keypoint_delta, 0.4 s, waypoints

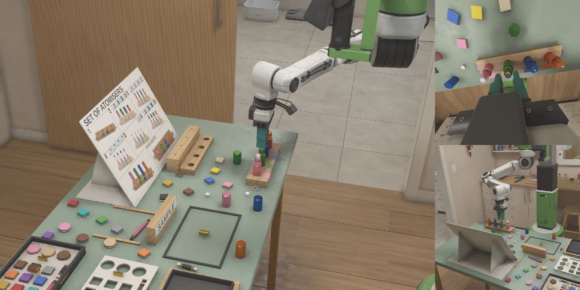R 157 891 1606, 0 100 0, 26 0 97, 25. Base. Camera 1804, 1 49 87, 100 -2 0

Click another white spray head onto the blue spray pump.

R451499457499500495502501505
